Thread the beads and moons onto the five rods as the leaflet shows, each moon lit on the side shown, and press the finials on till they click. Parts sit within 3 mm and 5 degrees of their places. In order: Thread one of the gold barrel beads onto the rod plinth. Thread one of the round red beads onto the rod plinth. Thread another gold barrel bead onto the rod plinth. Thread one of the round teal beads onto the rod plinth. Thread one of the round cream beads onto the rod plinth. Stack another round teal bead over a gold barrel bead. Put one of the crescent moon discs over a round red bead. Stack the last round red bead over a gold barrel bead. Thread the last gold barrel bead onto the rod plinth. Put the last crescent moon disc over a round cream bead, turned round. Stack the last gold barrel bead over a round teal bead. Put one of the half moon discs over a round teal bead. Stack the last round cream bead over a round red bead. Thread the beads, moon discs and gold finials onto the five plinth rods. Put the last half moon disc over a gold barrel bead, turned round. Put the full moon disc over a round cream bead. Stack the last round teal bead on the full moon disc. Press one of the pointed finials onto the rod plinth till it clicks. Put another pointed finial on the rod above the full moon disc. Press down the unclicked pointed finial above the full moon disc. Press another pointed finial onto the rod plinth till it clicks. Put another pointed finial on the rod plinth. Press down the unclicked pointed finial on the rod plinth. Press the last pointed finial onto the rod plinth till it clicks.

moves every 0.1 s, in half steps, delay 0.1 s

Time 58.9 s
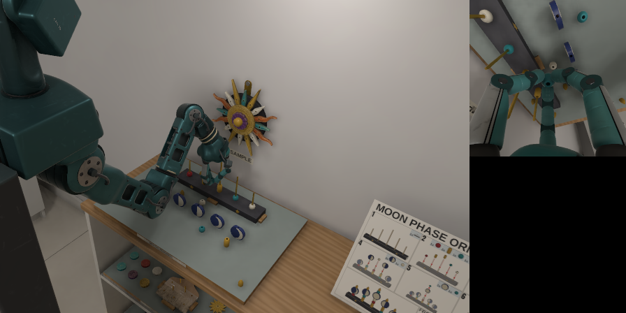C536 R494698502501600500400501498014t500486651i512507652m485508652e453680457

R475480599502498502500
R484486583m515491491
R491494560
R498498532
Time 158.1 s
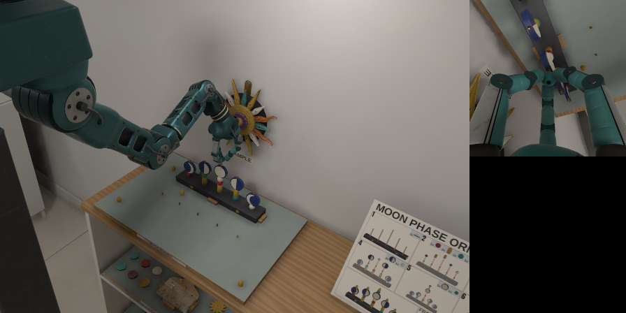C536 R503690514501600500400501498014t500485652i514508652m487507651e456645456

Ri485490491m514493492
R500504500
R500514500
R500524500t500508496i488493494m511495495
R500522500t500503499i496497498m504498498
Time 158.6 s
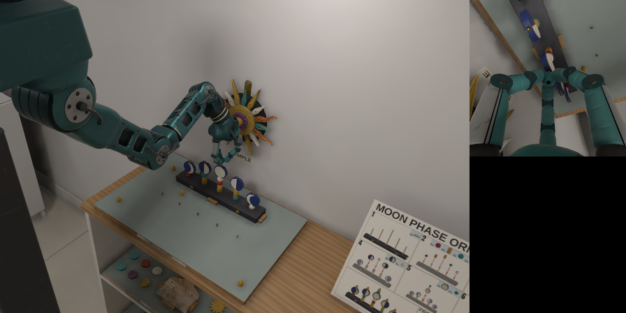C536 R503693514501600500400501498014t500485652i514508652m487507651e455646456

R500514500t500499500i501500500m499500500
R500506500t500499500i501501500
Rt500498500i501501500m499501500
Rt500498500i502501500m498501500
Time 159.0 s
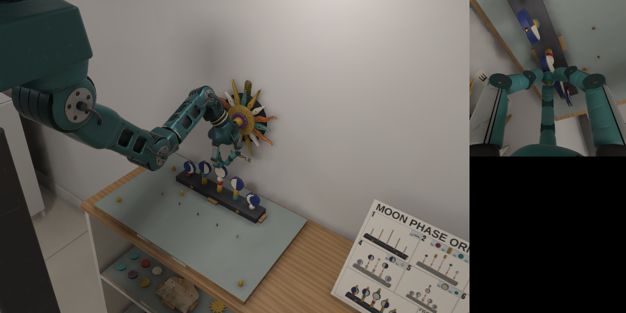C536 R503695514501600500400501498018t500483652i516509652m486508652e455646455

Rt500495500i504502500m495503500
hold
Rt500496500
R500498500m498501500
